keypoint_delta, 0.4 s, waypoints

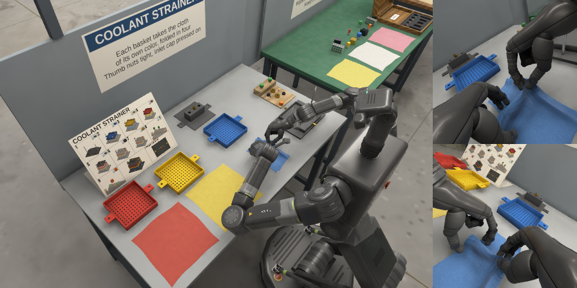R 273 1134 1008, -16 95 -25, -92 -5 39, 0, tips 17 42 122, 24 57 126, 7 56 124, -10 43 56, -22 42 51. L 226 1157 947, 24 96 17, 45 5 -89, 45, tips 15 -17 124, 24 -77 125, 6 -77 125, -10 -41 66, -21 -39 60. Base. Camera 1188, 0 75 66, 100 0 0

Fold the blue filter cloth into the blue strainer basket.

R500500500500499500500499500t507546467i493472484m497475484r500500500l500500500 L501511500500500500500499500t500501500i500500500m500500500r500500500l500500499 B500500500
